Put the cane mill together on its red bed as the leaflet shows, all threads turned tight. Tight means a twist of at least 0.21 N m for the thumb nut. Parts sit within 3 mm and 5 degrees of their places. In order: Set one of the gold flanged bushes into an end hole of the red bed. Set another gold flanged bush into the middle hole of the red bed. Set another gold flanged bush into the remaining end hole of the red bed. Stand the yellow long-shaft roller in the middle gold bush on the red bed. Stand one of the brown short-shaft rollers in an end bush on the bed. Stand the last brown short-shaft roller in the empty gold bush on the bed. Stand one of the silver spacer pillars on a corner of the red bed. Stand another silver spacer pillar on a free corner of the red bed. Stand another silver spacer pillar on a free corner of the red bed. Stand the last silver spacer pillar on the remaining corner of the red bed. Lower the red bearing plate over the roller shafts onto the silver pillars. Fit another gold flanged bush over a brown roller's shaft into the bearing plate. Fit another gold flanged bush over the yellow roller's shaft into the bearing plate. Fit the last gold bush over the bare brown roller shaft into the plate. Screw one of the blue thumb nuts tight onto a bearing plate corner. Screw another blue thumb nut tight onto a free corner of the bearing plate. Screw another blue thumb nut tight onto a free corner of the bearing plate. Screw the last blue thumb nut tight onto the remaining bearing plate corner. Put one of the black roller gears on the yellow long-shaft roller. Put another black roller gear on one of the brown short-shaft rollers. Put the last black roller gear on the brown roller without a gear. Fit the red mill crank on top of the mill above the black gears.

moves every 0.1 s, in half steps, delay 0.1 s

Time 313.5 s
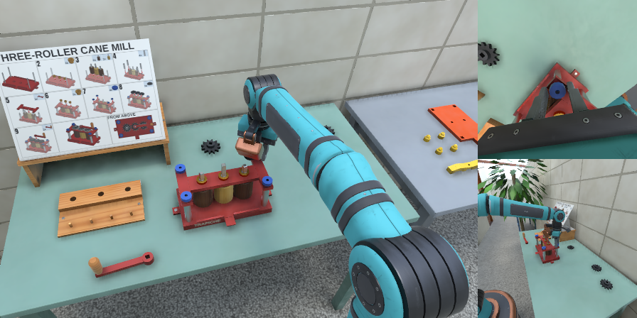C546 R518686434500600500596500473037

R500498498500462500500
R500496498500518500500
R500498498500576500500
R500498498500614500500
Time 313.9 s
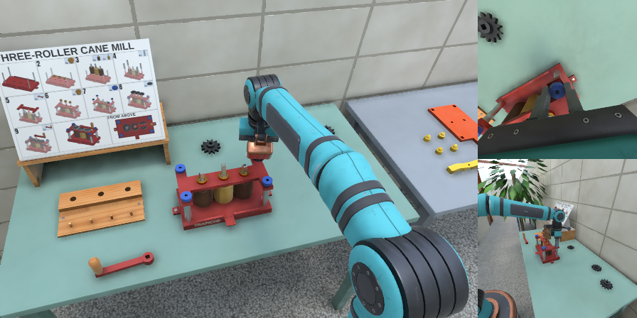C546 R518686434500600500600500493028

R500498498500638500500
R499498498500644500500
R499498498500648500500
R500498497500648500500
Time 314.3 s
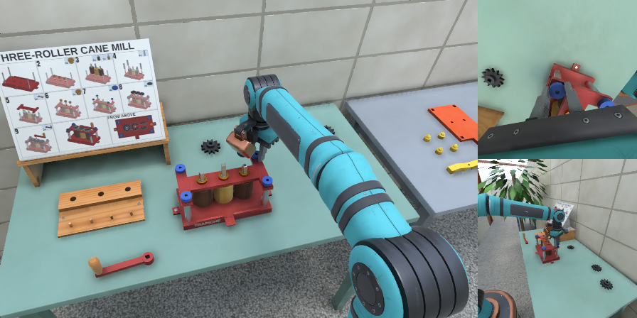C546 R518686434500600500568500427028

R500498497500648500500
R499498497500648500500
R500498498500648500500
R500498498500648500500
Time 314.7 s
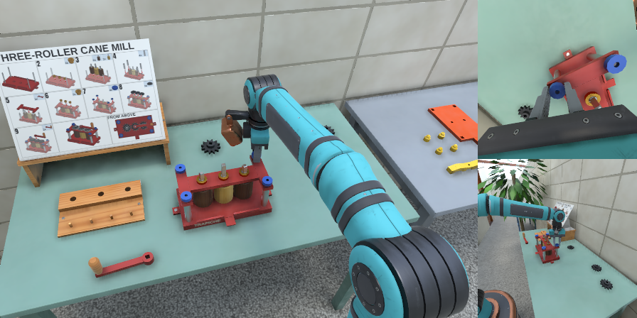C546 R518686434500600500491500400028

R500498498500648500500
R499498498500648500500
R500498497500648500500
R500498497500648500500
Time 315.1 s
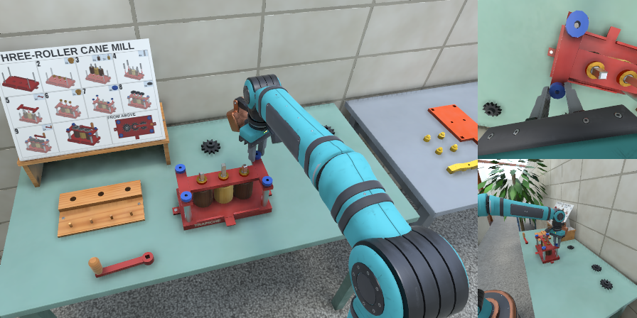C546 R518686434500600500420500440028

R499498497500648500500
R499498497500648500500
R500498498500648500500
R500498498500650500500
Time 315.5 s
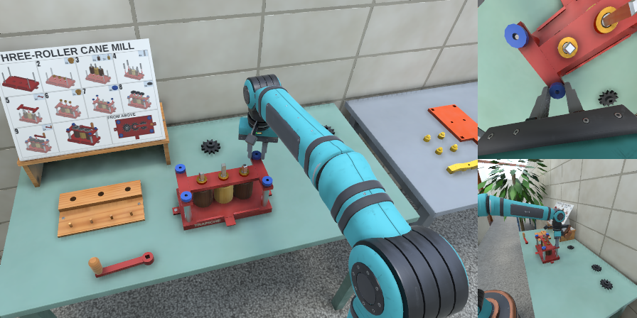C546 R518686434500600500402500519028

R499498498500650500500
R499498498500648500500
R500498497500648500500
R500498497500648500500
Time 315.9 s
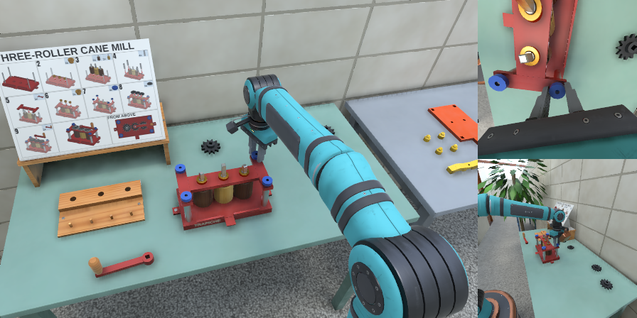C546 R518687434500600500458500591028

R499498497500648500500
R498498498500648500500
R500498498500648500500
R500498498500644500500
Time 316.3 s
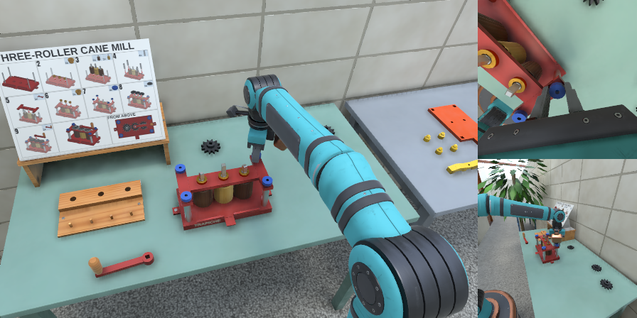C546 R518687434500600500529500596028

R499498498500626500500
R499498498500600500500
R500498497500562500500
hold
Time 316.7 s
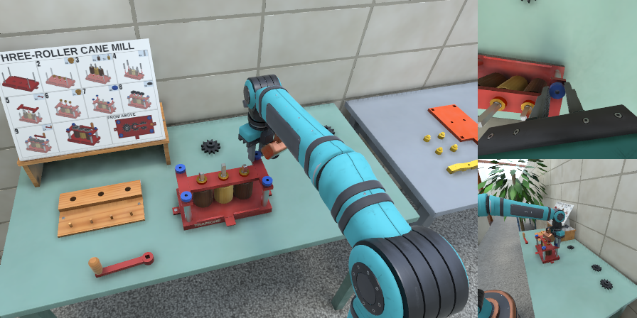C546 R518687434500600500583500556028

hold
hold
hold
R499496497500478500510
R499496497500450500509
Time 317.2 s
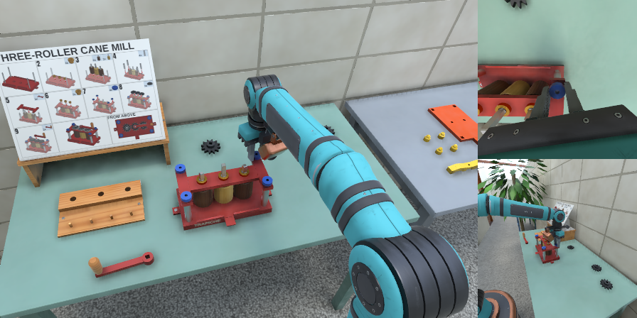C546 R518687434500600500587500549028

R499496497500412500500
R500498497500382500500
R500498497500364500500
R500498497502356499500
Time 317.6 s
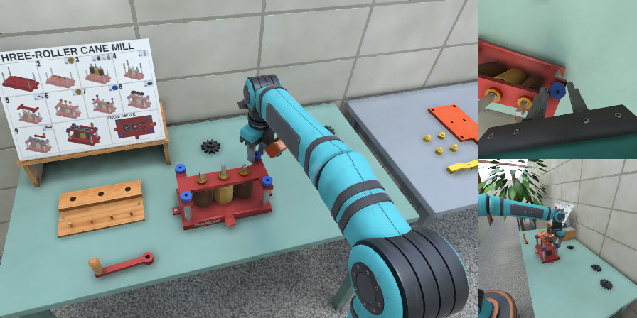C546 R518686434500600500562500579037

R499496498502352499500
R499496498502352499500
R500498498500352500500
R500498498500352500500
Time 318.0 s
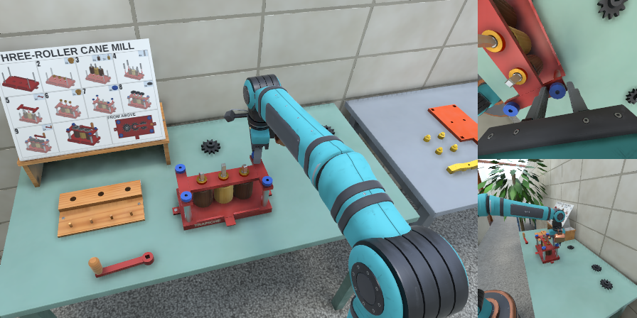C546 R518686434500600500484500599037

R501498498500352500500
R499496497500352500500
R500496497500352500500
R501498497501352502500
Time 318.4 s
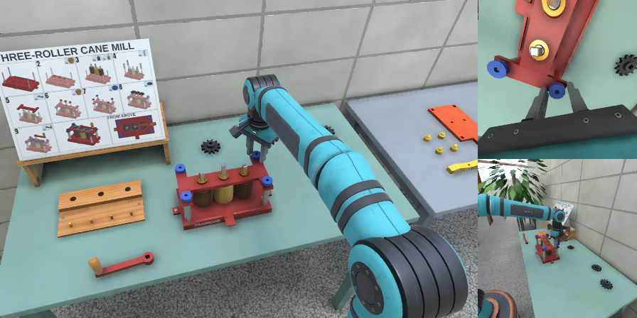C546 R518687435500600500416500554037

R501498497501352502500
R502498498500352502500
R500496498500352500500
R499498498500352500500
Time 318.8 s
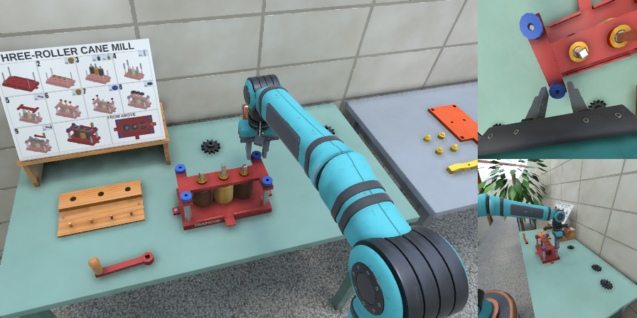C546 R518687435500600500403500474037

R499498497500352500500
R500498497500352500500
R500496497500352500500
R501496497500352500500
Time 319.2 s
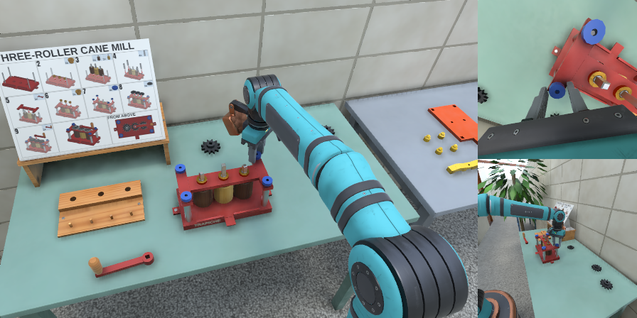C546 R518687435500600500455500411037

R499496498500352500500
R500498498500352500500
R500498498500352500500
R501498498500352500500
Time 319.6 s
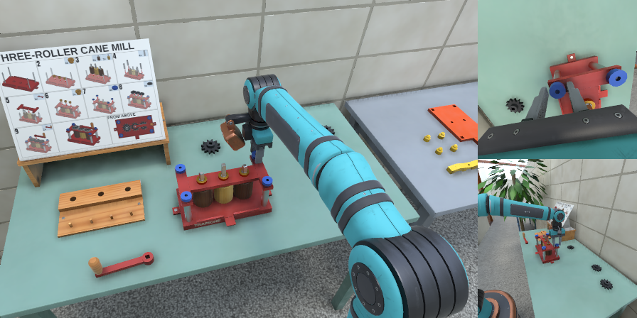C546 R518686435500600500536500407037

R499498497500352500500
R500498497500356500500
R501498497500374500500
R501496497500404500463
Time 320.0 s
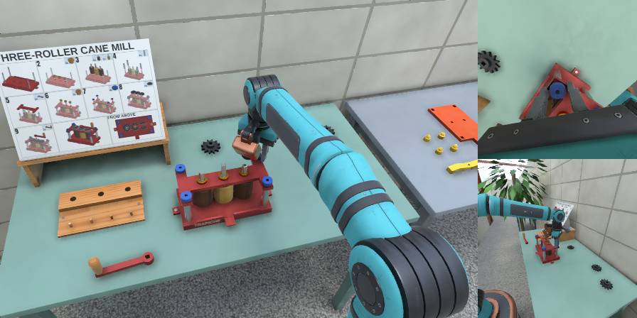C546 R518687435500600500593500464037

R500496498500462500500
R500496498500518500500
R500498498500576500500
R500498498500614500500
